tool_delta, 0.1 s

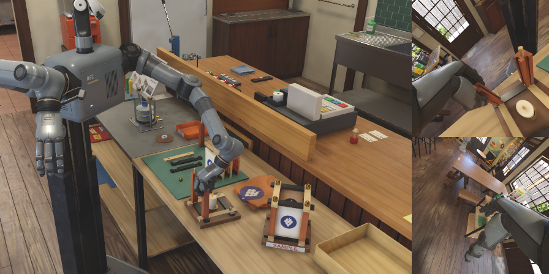R -394 594 1033, 0 100 0, 17 0 -99, 96, tips 17 -13 122, 29 106 123, 6 107 125, -18 107 121. L 16 984 1477, 0 100 2, 93 -1 38, 25, tips 17 -25 123, 25 -67 125, 6 -67 124, -14 -42 56. Base. Camera 1149, 1 45 89, 100 -2 0

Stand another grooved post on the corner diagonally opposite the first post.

R500500500 L500500500500500500510t500505500i501493500m500495500r500502507
